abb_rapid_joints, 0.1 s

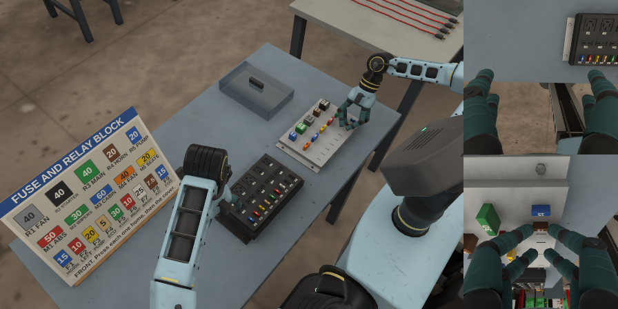R joints 55 101 -71 105 -59 73 -4, 349 -418 46, 1 46 -89, -100 1 0, 16, tips 18 -16 131, 19 16 131, -19 12 131, -19 -12 131. L joints 121 57 -92 117 -64 103 -27, 379 201 254, 0 0 -100, 0 -100 0, 112, tips 19 66 131, 19 -66 131, -19 -66 131, -19 66 131. Torso joints 696. Base. Camera 96 441 1026, 39 -42 -82, -75 -66 -2
T_ROB_R: MoveAbsJ [55.1,101.5,-71.0,104.5,-58.6,73.2,-4.2], vmax, fine, tool0;
T_ROB_R: g_MoveTo 15.7;
T_ROB_R: Set_thumb [18.4,-16.1,130.7];
T_ROB_R: Set_index [18.6,15.9,130.8];
T_ROB_R: Set_middle [-18.6,11.7,130.9];
T_ROB_R: Set_ring [-18.6,-11.7,130.9];
T_ROB_L: MoveAbsJ [121.3,56.9,-92.4,116.6,-63.7,103.3,-27.5], vmax, fine, tool0;
T_ROB_L: g_MoveTo 111.7;
T_ROB_L: Set_thumb [18.6,66.1,131.0];
T_ROB_L: Set_index [18.6,-66.0,131.1];
T_ROB_L: Set_middle [-18.6,-66.0,131.1];
T_ROB_L: Set_ring [-18.6,66.1,131.0];
Set_torso [695.7];
Set_base [0.0,0.0,0.0];

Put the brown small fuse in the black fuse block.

T_ROB_R: MoveAbsJ [55.2,101.5,-70.9,104.5,-58.6,73.4,-4.1], vmax, fine, tool0;
T_ROB_R: g_MoveTo 0.0;
T_ROB_R: Set_thumb [18.4,0.9,123.7];
T_ROB_R: Set_index [18.6,-9.1,118.8];
T_ROB_R: Set_middle [-18.6,-10.3,118.9];
T_ROB_R: Set_ring [-18.6,10.4,118.9];
Set_base [0.0,0.1,0.0];
